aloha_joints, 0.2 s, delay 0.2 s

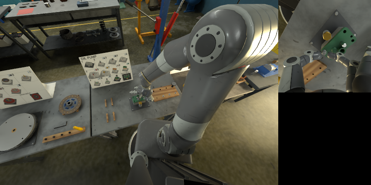R joints -7 15 24 139 -21 32 -30, 365 172 84, 0 0 -100, 46 89 1, 14, tips 0 -20 158, 30 125 157, 0 18 160, -30 122 160. Torso joints 759. Base. Head 8 60. Camera 6 166 791, 50 7 -87, 14 -99 0
[-0.118, 0.264, 0.416, 2.418, -0.366, 0.564, -0.523, 0.09, 0.000, -0.020, 0.158, 0.030, 0.125, 0.157, 0.000, 0.018, 0.160, -0.030, 0.122, 0.160, 0.759, 0.000, 0.000, 0.000, 0.139, 1.047]

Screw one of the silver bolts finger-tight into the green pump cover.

[-0.057, 0.274, 0.486, 2.416, -0.421, 0.573, -0.828, 0.01, 0.000, -0.016, 0.158, 0.030, 0.124, 0.157, 0.000, 0.010, 0.160, -0.030, 0.125, 0.156, 0.759, 0.000, 0.000, 0.000, 0.139, 1.045]
